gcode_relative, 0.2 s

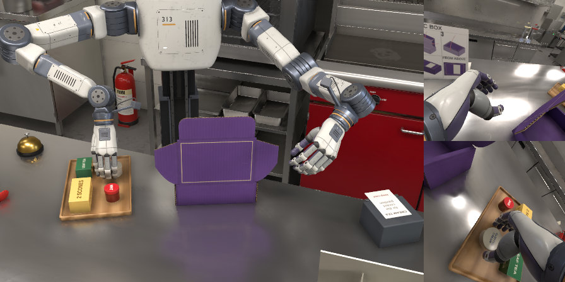R 448 -252 38, -18 0 -98, 98 0 -18, 68, tips 15 6 125, 21 89 126, 4 89 125, -12 89 122, -27 92 108. L 736 239 213, -20 -69 -69, -96 28 0, 40, tips 15 -19 124, 21 -74 125, 3 -74 125, -12 -75 122, -27 -77 110. Camera 1788 -132 921, -85 12 -52, 14 99 1

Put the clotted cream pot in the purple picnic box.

T1 G91 G1 X0.1 Y0.5 Z-7.0 A0.0 B0.0 C0.0 S65.8
T1 M100 (thumb) 0.0 1.4 0.0
T1 M100 (index) 0.0 -2.4 0.0
T1 M100 (middle) 0.0 -0.8 0.0
